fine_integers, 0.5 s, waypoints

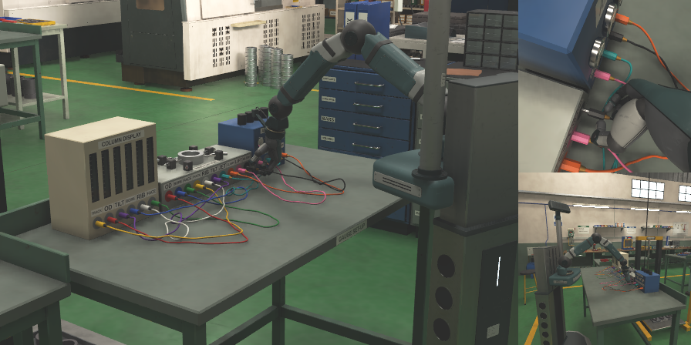R 637 247 31, 18 66 -73, 12 -75 -65, 9, tips 18 30 107, 18 65 108, 6 43 73. Base. Camera -1464 1603 767, 80 -52 -28, -55 -84 0
63657,24662,3052,-23988,-635,-2736,931,1780,2978,10694,1752,6471,10759,647,4347,7278,0,0,0

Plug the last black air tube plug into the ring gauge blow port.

62930,24342,3028,-23643,-1201,-3470,684,1775,3283,10636,1745,6283,10758,644,4343,7372,-19,0,1
